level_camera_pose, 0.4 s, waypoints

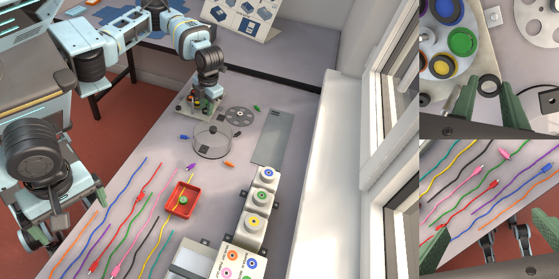R -237 533 270, 0 100 0, -74 0 -67, 110. L 28 682 789, 0 100 0, 63 0 -77, 30. Base. Camera 732, 4 73 68, 100 -6 0
R441633318500600500426500433110 L507671447500600500563500423030 B500500500

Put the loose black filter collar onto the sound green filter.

L508661459500600500565500424022
